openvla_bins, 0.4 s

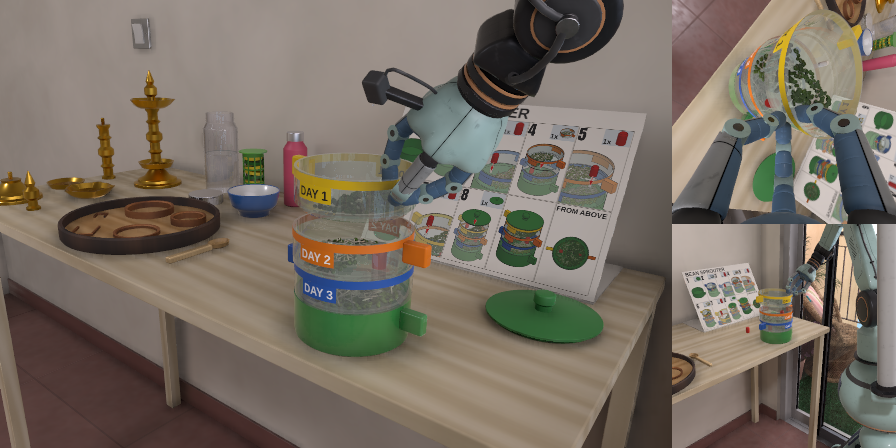R 71 -35 594, -40 53 75, 50 -55 66, 7, tips 0 -6 146, 17 10 147, -7 4 146. Base. Camera 341, 2 -96 -30

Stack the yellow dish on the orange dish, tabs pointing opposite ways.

132 131 127 128 123 127 0 128 128 128 128 128 128 128 128 128 128 128 128
